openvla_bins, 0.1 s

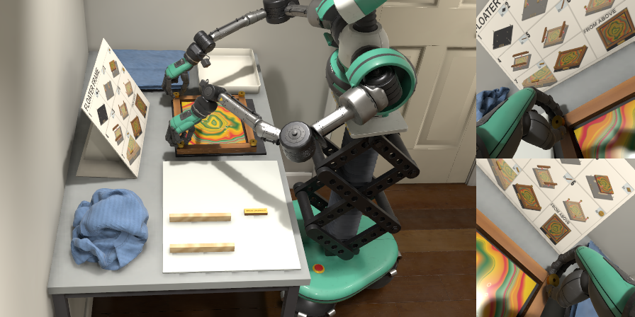R -226 -238 2252, -6 77 63, -96 13 -25, 17, tips 15 30 124, 24 61 125, 6 64 125, -10 40 62, -21 40 56. L -190 -54 2030, -7 77 63, 98 -8 19, 17, tips 17 -29 124, 24 -61 125, 6 -62 125, -10 -40 63, -21 -39 57. Base. Camera 1300, 7 -77 -63

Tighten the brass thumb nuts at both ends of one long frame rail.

128 128 128 126 154 150 6 128 128 128 128 128 128 128 128 128 128 128 128 128 128 127 128 128 128 125 155 151 6 128 127 128 128 128 128 128 128 128 128 128 128 128 128 127 128 128 128
